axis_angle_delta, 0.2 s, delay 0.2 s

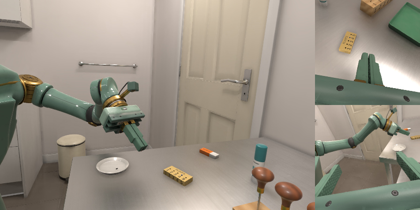R 427 -211 208, 31 93 -18, 94 -33 -5, 110. L 769 59 76, 74 -38 -56, -43 -90 4, 1. Camera 941 -359 269, -30 94 -19, 95 31 4

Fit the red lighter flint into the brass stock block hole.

left position: 2.7 0.2 -2.5; rotation: -0.36 -0.93 -0.05 17.4; gripper: 0.3
